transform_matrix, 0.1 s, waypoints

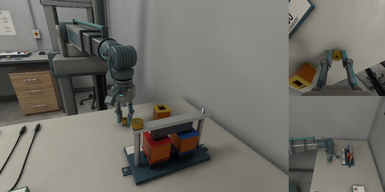R 629 146 30, 0 0 -100, -60 -80 0, 27. Camera 1096 37 349, -84 33 -42, 36 93 2
matrix: 0.803 -0.596 0.001 0.629 -0.596 -0.803 0.001 0.146 0.000 -0.001 -1.000 0.030; gripper: 0.027

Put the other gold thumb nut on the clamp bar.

matrix: 0.988 0.157 0.000 0.669 0.157 -0.988 0.001 0.181 0.001 0.000 -1.000 0.076; gripper: 0.000
